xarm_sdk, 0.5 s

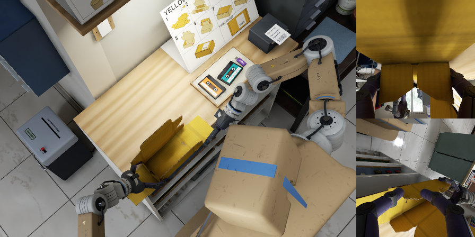R 317 -124 63, 5 73 -69, -23 68 70, 27, tips 0 -28 146, 0 16 147. L 390 83 22, 0 -79 -61, 100 0 0, 99, tips 0 58 148, 0 -57 149. Base. Camera -8 224 1347, 33 -24 -91, -69 -72 -6
right.set_servo_cartesian([317.2, -123.6, 62.8, 134.5, 11.6, -172.8])
right.set_gripper_position(181)
right.move_thumb(0.0, -27.9, 146.2)
right.move_index(0.0, 15.6, 146.7)
left.set_servo_cartesian([390.3, 82.8, 22.3, 179.9, 52.1, 89.8])
left.set_gripper_position(665)
left.move_thumb(0.0, 57.9, 147.6)
left.move_index(0.0, -57.4, 149.0)
base.move(0.0, 0.0, 0.0)

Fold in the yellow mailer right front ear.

right.set_servo_cartesian([327.6, -122.8, 30.7, 129.9, 4.5, -182.0])
right.set_gripper_position(0)
right.move_thumb(0.0, -13.2, 144.2)
right.move_index(0.0, 4.5, 143.6)
left.set_servo_cartesian([390.2, 82.8, 22.1, 179.9, 52.2, 89.8])
left.set_gripper_position(566)
left.move_thumb(0.0, 39.7, 148.5)
left.move_index(0.0, -26.4, 148.0)
